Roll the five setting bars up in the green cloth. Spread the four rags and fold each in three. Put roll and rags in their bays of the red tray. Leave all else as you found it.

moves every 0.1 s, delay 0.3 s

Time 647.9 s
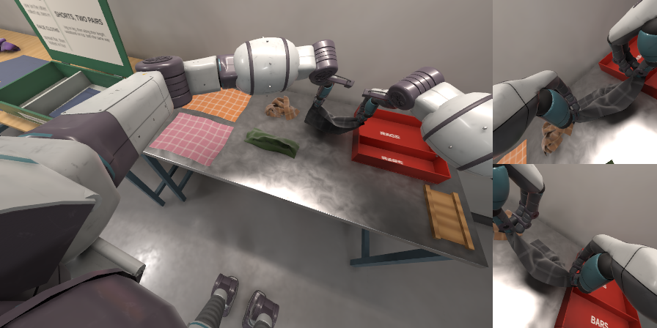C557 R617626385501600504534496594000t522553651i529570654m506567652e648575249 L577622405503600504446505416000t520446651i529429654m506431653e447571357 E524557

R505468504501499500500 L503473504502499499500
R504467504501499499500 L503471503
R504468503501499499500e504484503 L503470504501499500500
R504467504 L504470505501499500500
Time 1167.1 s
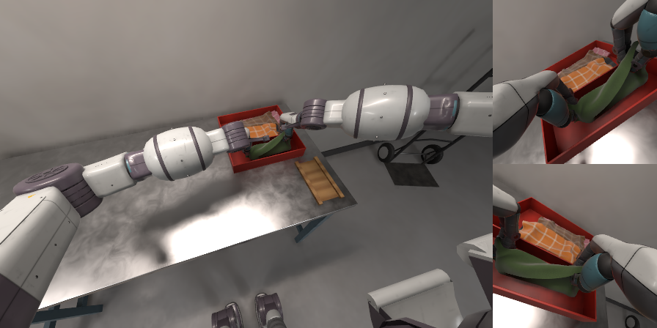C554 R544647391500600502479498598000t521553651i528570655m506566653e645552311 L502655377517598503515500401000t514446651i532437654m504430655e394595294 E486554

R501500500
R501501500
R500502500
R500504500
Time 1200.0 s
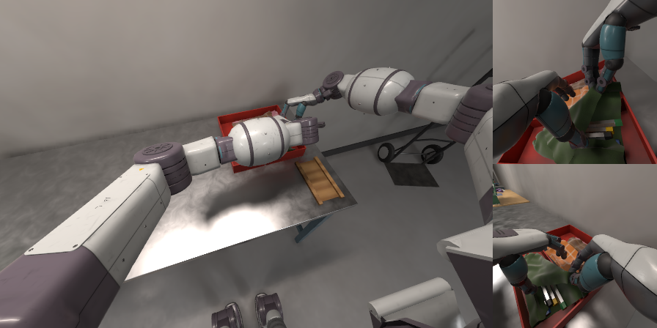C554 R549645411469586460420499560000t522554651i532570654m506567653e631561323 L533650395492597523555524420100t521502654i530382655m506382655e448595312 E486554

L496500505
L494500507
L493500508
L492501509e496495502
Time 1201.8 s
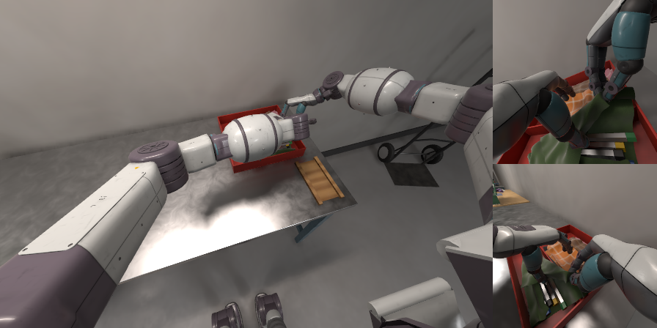C554 R549645411469586460420499560000t522554651i532570654m506567653e631561323 L528652402493597524555524420100t521502654i530382655m506382655e446594312 E486554

L504503501
L503503501
L501503500
L499502500
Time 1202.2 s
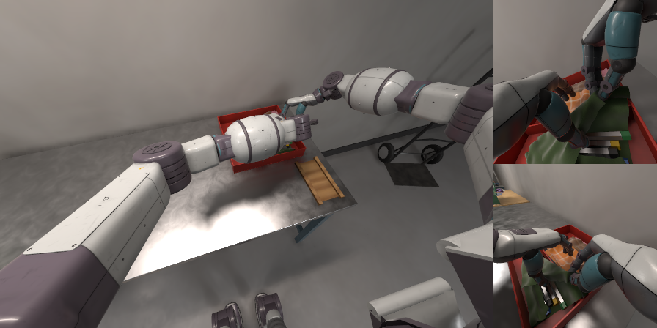C554 R549645411469586460420499560000t522554651i532570654m506567653e631561323 L530653403493597523555524420100t521502654i530382655m506382655e448594312 E486554

L497502500
L496502500
L494501500
L494500501
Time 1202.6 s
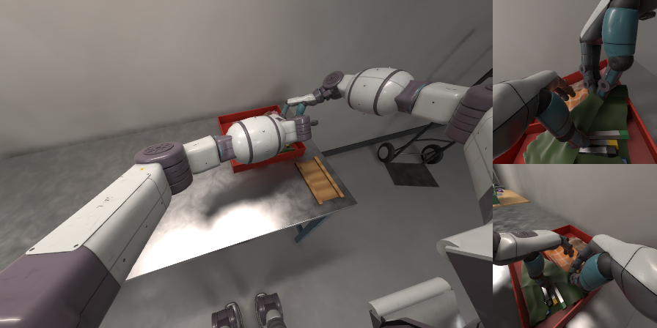C554 R549645411469586460420499560000t522554651i532570654m506567653e631561323 L530654403493597524555524420100t521502654i530382655m506382655e449595312 E486554

L493500501
L493500500
L493500500
L493500500e492497501
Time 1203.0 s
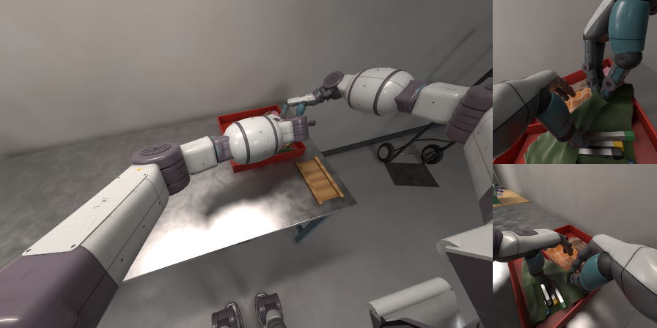C554 R549645411469586460420499560000t522554651i532570654m506567653e631561323 L528655403493597524555524420100t521502654i530382655m506382655e447595311 E486554

L492500500
L491500500
L491500500
L492500499
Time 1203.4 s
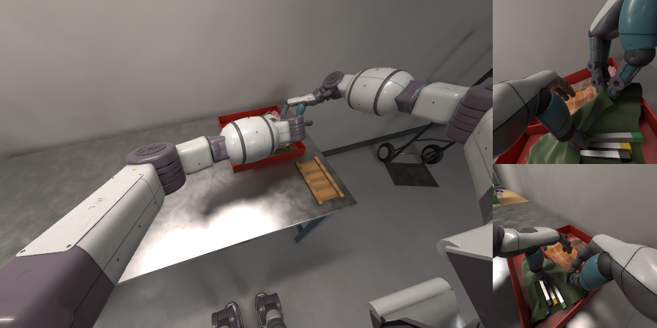C554 R549645411469586460420499560000t522554651i532570654m506567653e631561323 L525654403493597524555524420100t521502654i530382655m506382655e444595311 E486554

L492500499
L491500499500501500500
L491500500
L491500500500502500500
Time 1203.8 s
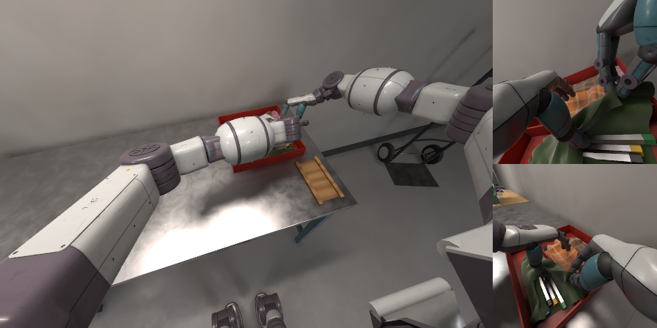C554 R549645411469586460420499560000t522554651i532570654m506567653e631561323 L522654403493597524555524420100t521502654i530382655m506382655e441595311 E486554

L491499500500502500500
L490499500500502500500
L492499500500503500500
L493500499500503500500e488496500
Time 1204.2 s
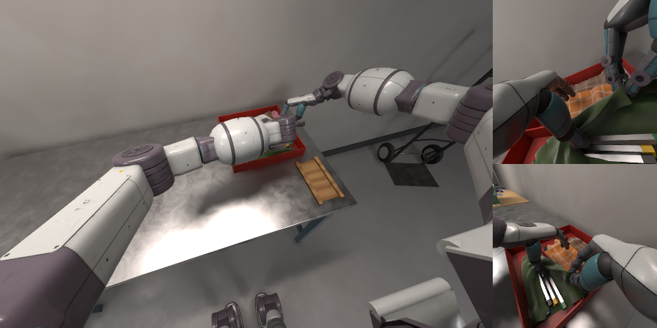C554 R549645411469586460420499560000t522554651i532570654m506567653e631561323 L517654402493597524553524419100t521502654i530382655m506382655e436595310 E486554

L493500500500503500500
L494500500
L496500499499502500500
L497500499
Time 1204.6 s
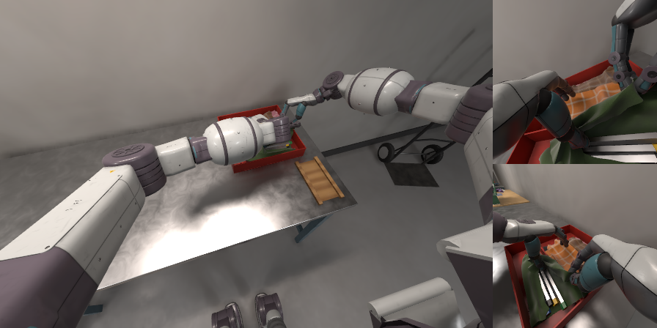C554 R549645411469586460420499560000t522554651i532570654m506567653e631561323 L514654402494597524550524417100t521502654i530382655m506382655e431594310 E486554

L497500500500501500500
hold
hold
hold
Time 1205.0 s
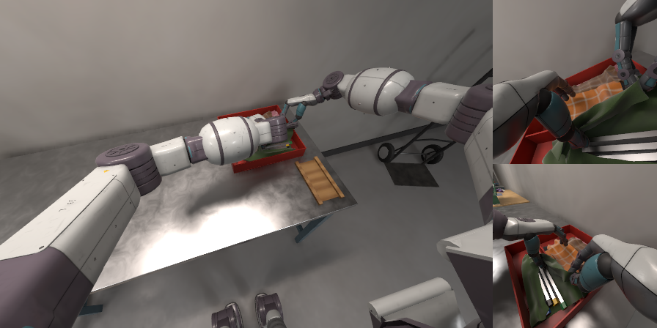C554 R549645411469586460420499560000t522554651i532570654m506567653e631561323 L512654402494597524548524416100t521502654i530382655m506382655e428594310 E486554

hold
L502500501
L503500502
L504500503
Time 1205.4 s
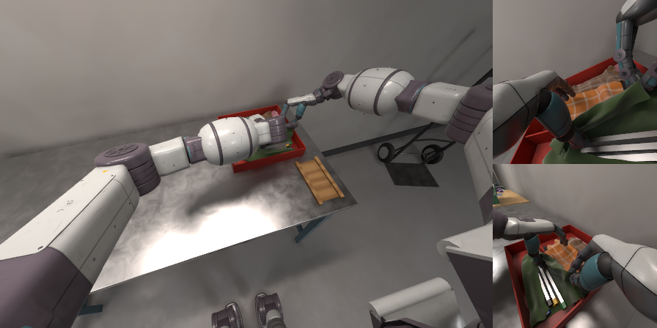C554 R549645411469586460420499560000t522554651i532570654m506567653e631561323 L512654402494597524548524416100t521502654i530382655m506382655e428594309 E486554

L504500504
L504500504
L503500503
hold
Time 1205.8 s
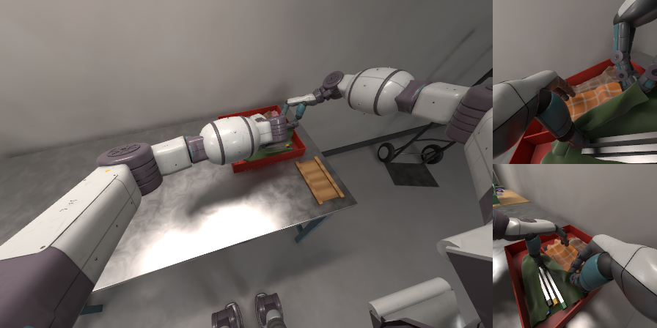C554 R549645411469586460420499560000t522554651i532570654m506567653e631561323 L513654403494597524548524416100t521502654i530382655m506382655e429594310 E486554

L501501500
L501502500
L501504500
hold
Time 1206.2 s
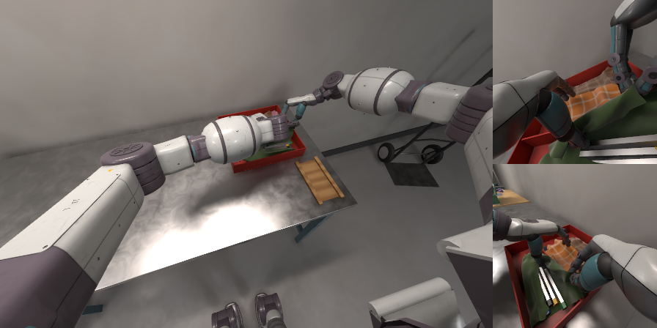C554 R549645411469586460420499560000t522554651i532570654m506567653e631561323 L514654404494597524548524416100t521502654i530382655m506382655e431594310 E486554

L500503500
hold
hold
Lt501500500
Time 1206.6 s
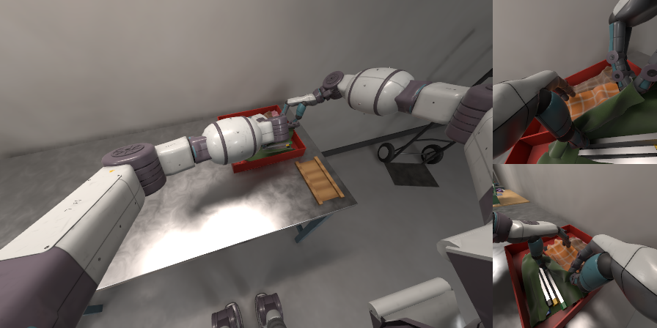C554 R549645411469586460420499560000t522554651i532570654m506567653e631561323 L514655404494597524548524416100t521502654i530382655m506382655e431594310 E486554

Lt501500499
hold
L500500500501500500500
L500500499t500501500
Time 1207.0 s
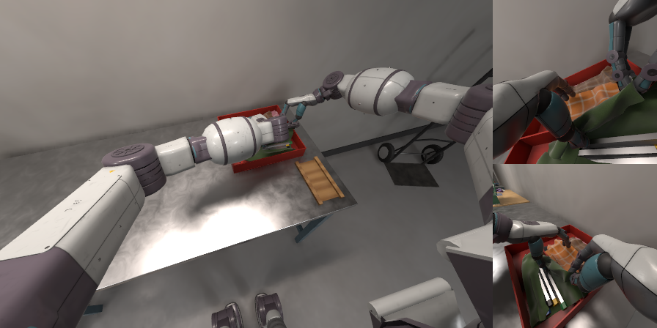C554 R549645411469586460420499560000t522554651i532570654m506567653e631561323 L514655404495597524548524416100t521502654i530382655m506382655e431594310 E486554

L500500499502500501500
hold
hold
hold
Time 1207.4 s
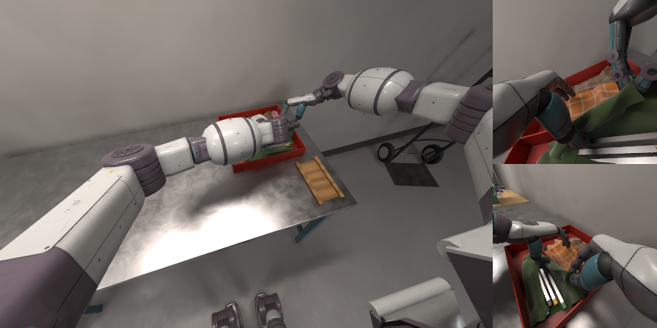C554 R549645411469586460420499560000t522554651i532570654m506567653e631561323 L514655404494597525548524416100t522502653i530382655m506382655e431595310 E486554

hold
L500501500
hold
Lt500500501
hold
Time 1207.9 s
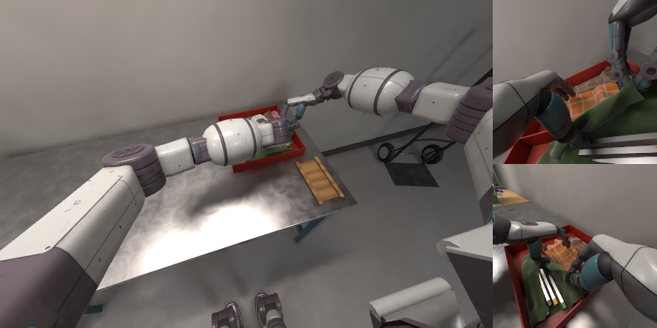C554 R549645411469586460420499560000t522554651i532570654m506567653e631561323 L514655404494596526548526416100t522503653i530382655m506382655e431595310 E486554

hold
hold
L500502501t499500500
L499502500
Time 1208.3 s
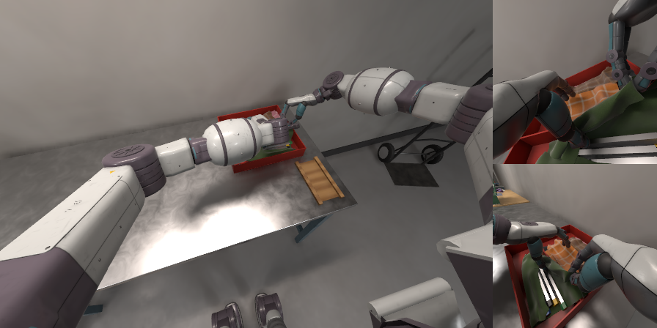C554 R549645411469586460420499560000t522554651i532570654m506567653e631561323 L514655404494596526548526416100t522502654i530382655m506382655e431595310 E486554

R500500501 L498502500t499500499
L496502499
L494501499
L493501498e494497500
L492501498
